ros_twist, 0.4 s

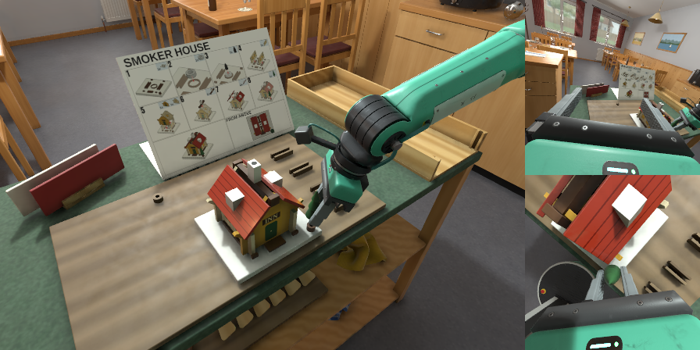R 461 -261 77, 27 20 -94, 59 -80 0, 29. L 513 218 318, 82 -57 -7, -57 -82 8, 110. Base. Camera 254 121 525, 51 -57 -64, -75 -67 -1

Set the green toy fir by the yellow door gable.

right_twist: {linear: {x: 0.003, y: 0.000, z: -0.016}, angular: {x: 0.03, y: -0.01, z: 0.00}}
right_gripper: {position: 0.025}
left_twist: {linear: {x: 0.000, y: 0.000, z: 0.000}, angular: {x: 0.00, y: 0.00, z: 0.00}}
left_gripper: {position: 0.110}
cmd_vel: {linear: {x: 0.000, y: 0.000}, angular: {z: 0.000}}
